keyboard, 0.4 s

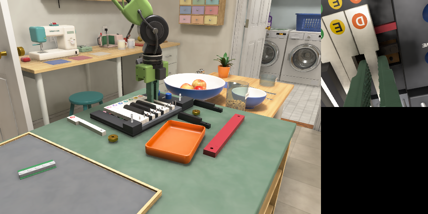R -24 299 778, 0 100 0, 64 0 77, 12. Camera 1158, 0 37 93, 100 -1 0

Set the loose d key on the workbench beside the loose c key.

> r9 x6
